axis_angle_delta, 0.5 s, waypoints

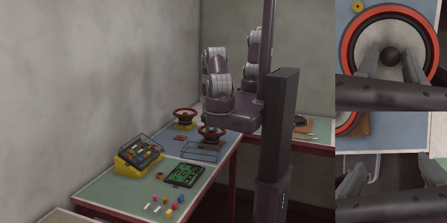R 184 -368 166, 34 11 -93, 32 -95 1, 94. L 303 -199 93, 3 -38 -92, -100 -6 -1, 43. Base. Camera -565 1387 828, 57 -75 -32, -80 -60 -2

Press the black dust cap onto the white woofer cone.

right position: 0.0 0.0 0.0
left position: 0.0 -0.3 2.0; rotation: -0.98 0.07 -0.16 0.1
base: 0.0 0.0 0.0
